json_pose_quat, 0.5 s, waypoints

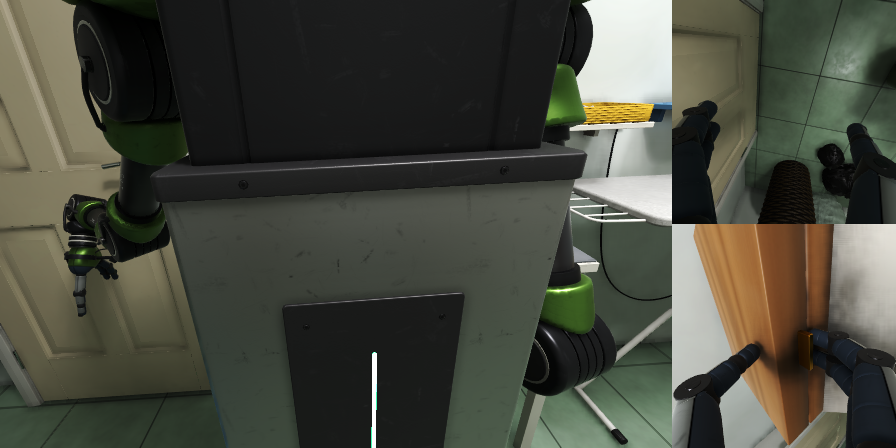R 500 -164 849, 79 0 -61, -61 2 -79, 48, tips 0 -33 145, 12 32 147, -12 32 147. L 447 677 703, 11 10 -99, -99 -3 -12, 126, tips 0 75 145, 12 -74 147, -12 -74 147. Base. Camera -350 34 1200, 92 -5 -39, -7 -100 -4
{"right": {"position": [0.500, -0.164, 0.849], "rotation": [0.314, -0.630, 0.641, -0.308], "gripper": 0.048, "thumb": [0.000, -0.033, 0.145], "index": [0.012, 0.032, 0.147], "middle": [-0.012, 0.032, 0.147]}, "left": {"position": [0.447, 0.677, 0.703], "rotation": [0.077, -0.719, 0.691, -0.005], "gripper": 0.126, "thumb": [0.000, 0.075, 0.145], "index": [0.012, -0.074, 0.147], "middle": [-0.012, -0.074, 0.147]}, "base": [0.000, 0.000, 0.000]}

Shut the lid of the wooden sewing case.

{"right": {"position": [0.500, -0.164, 0.843], "rotation": [0.318, -0.628, 0.639, -0.311], "thumb": [0.000, -0.034, 0.146]}, "left": {"rotation": [0.079, -0.721, 0.689, -0.003]}, "base": [0.000, -0.001, 0.000]}
